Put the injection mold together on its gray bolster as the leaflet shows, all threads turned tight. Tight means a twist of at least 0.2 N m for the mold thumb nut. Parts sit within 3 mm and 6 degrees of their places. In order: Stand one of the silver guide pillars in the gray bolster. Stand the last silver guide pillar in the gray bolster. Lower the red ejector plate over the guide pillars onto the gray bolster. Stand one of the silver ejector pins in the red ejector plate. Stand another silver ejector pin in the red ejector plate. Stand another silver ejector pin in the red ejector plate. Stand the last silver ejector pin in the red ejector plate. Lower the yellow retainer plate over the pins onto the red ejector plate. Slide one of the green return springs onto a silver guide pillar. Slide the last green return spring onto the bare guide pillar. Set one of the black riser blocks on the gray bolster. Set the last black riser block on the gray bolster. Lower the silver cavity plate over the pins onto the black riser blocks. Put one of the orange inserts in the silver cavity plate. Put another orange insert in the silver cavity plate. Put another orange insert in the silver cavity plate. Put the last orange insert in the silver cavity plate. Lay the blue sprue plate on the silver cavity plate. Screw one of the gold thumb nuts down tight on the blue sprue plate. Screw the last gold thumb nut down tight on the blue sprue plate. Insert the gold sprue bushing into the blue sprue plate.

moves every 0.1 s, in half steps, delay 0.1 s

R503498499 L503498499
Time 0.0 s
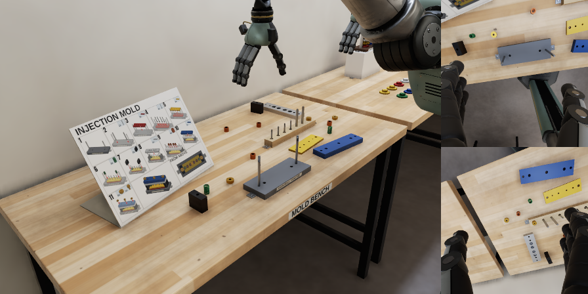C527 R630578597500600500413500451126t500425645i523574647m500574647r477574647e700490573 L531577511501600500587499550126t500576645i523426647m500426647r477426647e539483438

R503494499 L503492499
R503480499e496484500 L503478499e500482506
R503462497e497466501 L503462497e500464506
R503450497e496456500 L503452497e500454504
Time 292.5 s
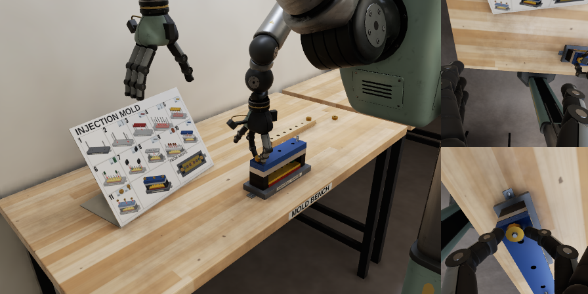C527 R527633494500600500458500591024t500478645i523602629m500520647r477603629e568509531 L470563450501600500572499569126t500576645i523426647m500426647r477426647e495469381

Rt500503500m500499500
Rt500506498i500498501m500491497r500498501
R504498501t500512495i500494505m500482492r500495504
Rt500516493i500494505m500475489r500494505
R504498501500506500500i500494505r500494505
R502498501500546500500t500516494i500494505r500494505
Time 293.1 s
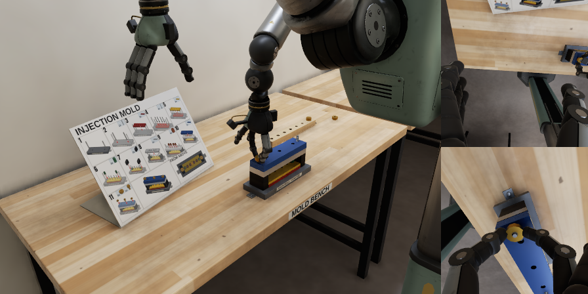C527 R527633494500600500458500591019t500481645i523598633m500518646r477598632e568509531 L470563450501600500572499569126t500576645i523426647m500426647r477426647e495469381

R501498503500588500500i500493505r500493505
R503498503502606501500i500493504r500493504
R503498503502610501500i500493504r500493504
R503496503501610503500t500516493i500493504r500493504
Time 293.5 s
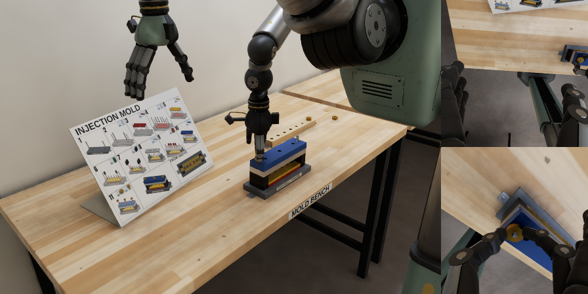C527 R527633495501600500511500599018t500481645i523590639m500517646r477590639e570514535 L470563450501600500572499569126t500576645i523426647m500426647r477426647e495469381

R503496503500608500500i500493504r500493504
R505496504500610500500i500493504r500493504
R506496502502610501500i500493503r500494503
R506496502502610501500
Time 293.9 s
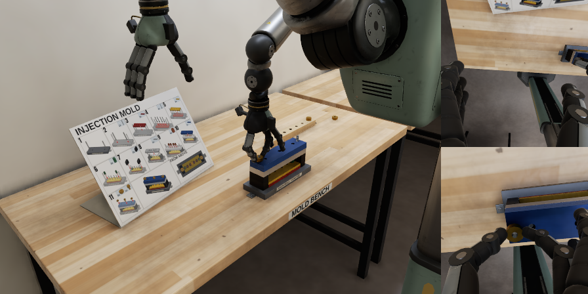C527 R527633495501600500581500558018t500481645i523582643m500517646r477582643e572522539 L470563450501600500572499569126t500576645i523426647m500426647r477426647e495469381

R506496502500610500500
R506496500499610502500
R506496500500608500500e504522506
R506496500500610500500e500502500 Le498496506
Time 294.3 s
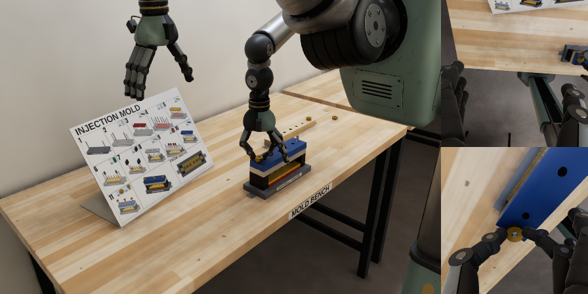C527 R528633495500600500598500479018t500481645i523577645m500517646r477579645e574530543 L470563450501600500572499569126t500576645i523426647m500426647r477426647e495469381

R505496498502610501500e500500500
R505496498502610501500e499494497 Le499506504
R505494498500610500500e502502501
R505498498500608500500e496502499
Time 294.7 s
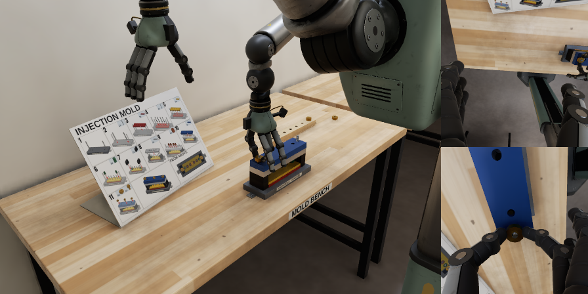C527 R528633495500600500550500413018t500481645i523577645m500517646r477579645e575531543 L470563450501600500572499569126t500576645i523426647m500426647r477426647e496470380

R505498498500608500500e496502499
R504496495500610500500e499494497 Le499502504
R503498497499612502500e496498499
R501498496499610502500e500506500
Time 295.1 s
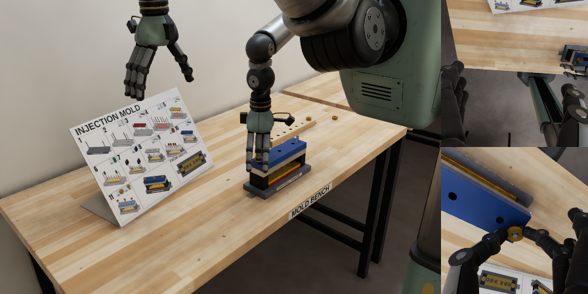C527 R528633495500600500469500405018t500482644i523577645m500518646r477579645e574531543 L470563450501600500572499569126t500576645i523426647m500426647r477426647e496470380

R501498496500610500500e499504497
R501498496500610500500e495502496
R501498498499610502500e497494497 Le498498506
R501496498499610502500
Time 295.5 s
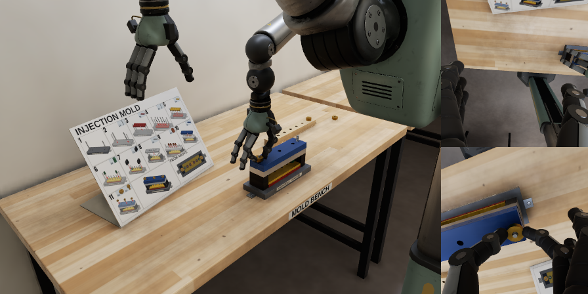C527 R528633494500600500409500459018t500482644i523577645m500518646r477579645e574531542 L470563450501600500572499569126t500576645i523426647m500426647r477426647e496470380

R500498500499602502500
R500498500500564500500e502514501
R500498500500522500500
hold
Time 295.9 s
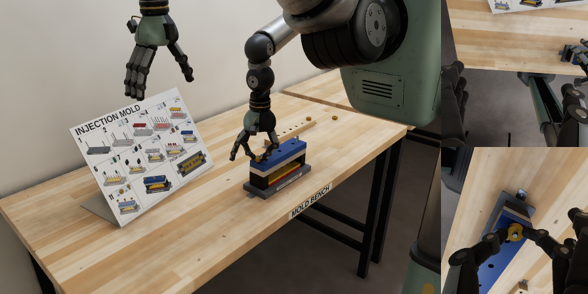C527 R528633494500600500403500526018t500482644i523577645m500518646r477579645e574533543 L470563450501600500572499569126t500576645i523426647m500426647r477426647e495469381

R503498499
Rt500511496m500481492r500499500
Rt500504499m500493498
Rt500499500m500501500r500501500
Rr500501500
hold
Rt500499500m500501500
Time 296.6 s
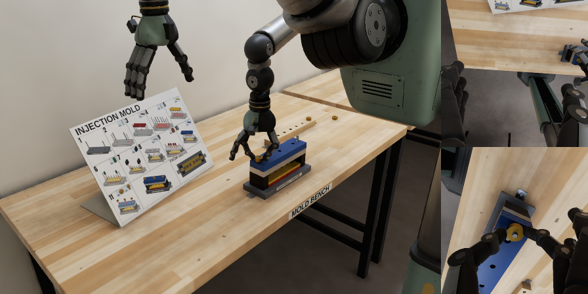C527 R528633494500600500404500528022t500480645i523577645m500519647r477579645e574533542 L470563450501600500572499569126t500576645i523426647m500426647r477426647e495469381

Rt500497500i500502499m500503500r500501499
Rt500496500m500504500
Rm500503500
Ri500509495m500501500r500509495
Ri500516491r500513493
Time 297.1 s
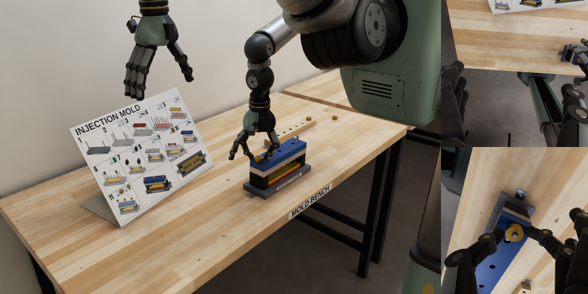C527 R528633494500600500404500527029t500476645i523579644m500523647r477580644e574533542 L470563450501600500572499569126t500576645i523426647m500426647r477426647e495469381

R502500501r500514492
R503502499499492502500i500514491r500512492
R504502500499454502500i500510493r500510492
R506500500500412500500i500507494r500508494
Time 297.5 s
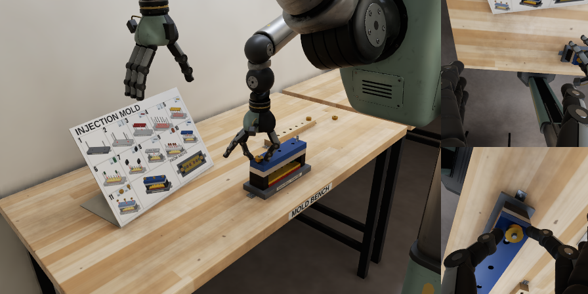C527 R528633494499600500402499520030t500476645i523597634m500523647r477596635e574533543 L470563450501600500572499569126t500576645i523426647m500426647r477426647e495469381

R506498500500394500500e491466494
R506498500500390500500i500502498
R506498502500392500500
R506500502500390500500
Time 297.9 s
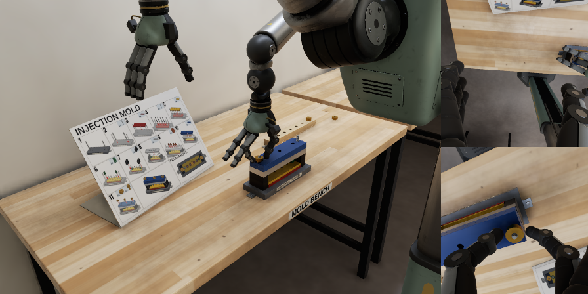C527 R528633494500600499417499445030t500476645i523602629m500523647r477602629e573527542 L470563450501600500572499569126t500576645i523426647m500426647r477426647e495469381

R504498501500390500500e491466485
R504498501500390500500
R506498502500390500500
R503498503500390500500e490466481
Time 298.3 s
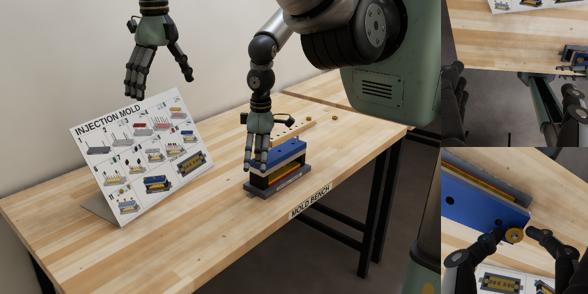C527 R529633495500600499485499401030t500476645i523603629m500523647r477602629e572521539 L470563450501600500572499569126t500576645i523426647m500426647r477426647e495469381

R503500503500392500500
R501500503500392500500e489464474
R501498503500390500500
R502498501500390500500e492480482
